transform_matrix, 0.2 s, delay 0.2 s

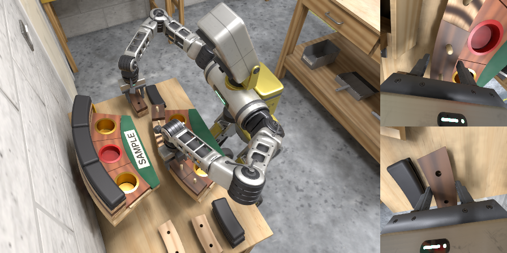R 382 -298 56, 0 1 -100, 100 0 0, 56. L 357 119 105, 0 -1 -100, -99 -14 0, 66. Base. Camera 527 608 1052, -25 -53 -81, -90 43 0
right matrix: 0.003 1.000 -0.003 0.382 1.000 -0.003 0.006 -0.298 0.006 -0.003 -1.000 0.056; gripper: 0.056
left matrix: 0.138 -0.990 -0.003 0.357 -0.990 -0.138 -0.006 0.119 0.005 0.004 -1.000 0.105; gripper: 0.066
base: 0.000 0.000 0.000

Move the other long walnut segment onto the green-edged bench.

right matrix: 0.003 1.000 -0.003 0.382 1.000 -0.003 0.005 -0.298 0.005 -0.003 -1.000 0.063; gripper: 0.069
left matrix: 0.138 -0.990 -0.002 0.357 -0.990 -0.138 -0.006 0.118 0.005 0.003 -1.000 0.113; gripper: 0.044
